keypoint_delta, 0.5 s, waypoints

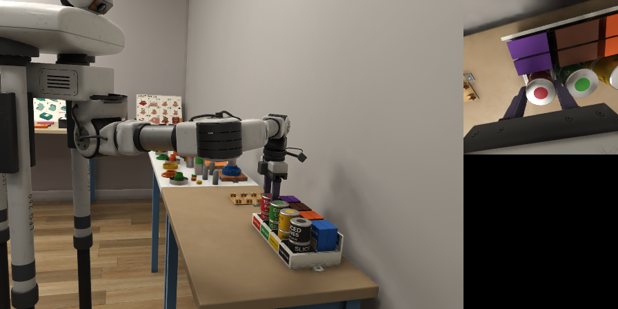R 141 353 1122, 0 100 0, 27 0 -96, 53. Base. Camera 452, 1 20 98, 100 -6 0

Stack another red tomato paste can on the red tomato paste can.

R500501500496500515504500486 B500500500
